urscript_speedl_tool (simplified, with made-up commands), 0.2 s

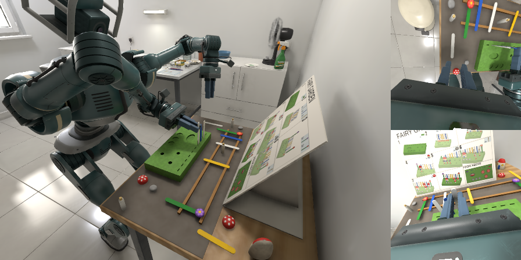R 5 331 535, 87 26 -41, -43 0 -90, 11. L 64 301 757, -1 96 -27, -54 -24 -81, 24. Base. Camera 432, 0 54 84, 100 0 0

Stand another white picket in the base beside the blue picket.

right: speedl(in_tool([-0.022, 0.000, 0.006, 0.00, 0.00, 0.00]), a=5)
right: rq_move(255)
left: speedl(in_tool([0.000, 0.000, 0.000, 0.00, 0.00, 0.00]), a=5)
left: rq_move(199)
set_base([0.000, 0.000, 0.00])
